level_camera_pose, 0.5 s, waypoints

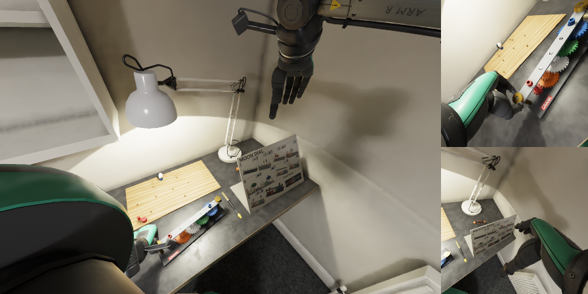R 152 151 379, 0 100 -1, 47 0 88, 96, tips 15 -12 123, 21 106 124, 4 106 125, -13 107 122, -28 104 102. L -247 628 220, -1 100 -1, 27 -1 -96, 11, tips 18 -28 124, 15 -63 125, 7 -45 63, -10 -43 56, -22 -42 51. Base. Camera 725, 0 60 80, 100 1 0
R538538345500600499547500588096t500500500i500500500m500500500r500500500l500500500 L438657305499600499527499404011t500500500i500500500m500500500r500500500l500500500 B500500500

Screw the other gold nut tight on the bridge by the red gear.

L438657305499600499515499401000t496468487i507535483
